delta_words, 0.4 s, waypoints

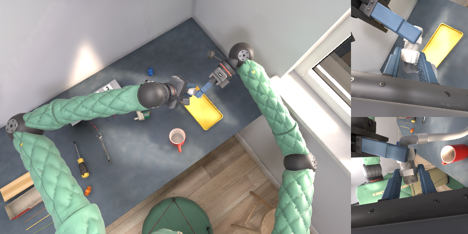R 88 774 333, -71 44 -55, 19 87 45, 32. L 55 774 348, 65 66 38, -35 70 -63, 32. Base. Camera 1125, 0 96 30, 100 0 0

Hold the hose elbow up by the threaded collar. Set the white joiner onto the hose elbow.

R left 1 tipnear 15 tipleft 8 close 32 L right 1 near 1 tipaway 12 cw 1 tipright 6 close 32 B500500500
